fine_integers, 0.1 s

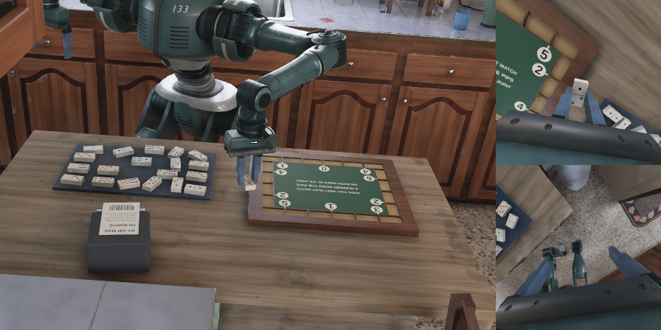R 364 -203 1063, 0 0 -100, 0 -100 0, 110. L 441 471 919, 2 2 -100, 74 -67 0, 24. Base. Camera 1523 1001 1647, -78 -38 -50, -48 88 7
36383,-20271,106262,-31401,-2,3,11000,44114,47065,91895,-28635,-12747,-413,2386,0,0,0

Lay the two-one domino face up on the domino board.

36394,-20272,106243,-31408,-2,0,11000,43065,52860,91894,-25543,-18222,-522,1492,2,1,1
